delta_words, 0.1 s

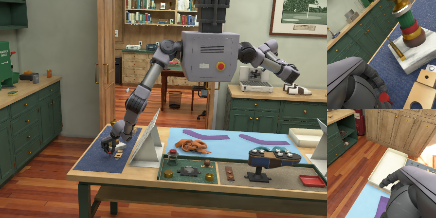R 781 381 2372, -27 88 39, 95 30 -1, 63, tips 15 -7 124, 25 99 126, 5 44 74, -11 40 66, -27 38 59. L -316 866 1995, 0 100 0, 82 0 -58, 17, tips 15 -29 125, 22 -61 125, 5 -61 125, -11 -40 66, -27 -38 60. Base. Camera 906, 1 27 96, 100 -3 0

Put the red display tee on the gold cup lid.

R close 1t500500500i500500500m500500500r500500500l500500500 L right 0 close 15t501492498i500501499m500502499r500499499l500500500
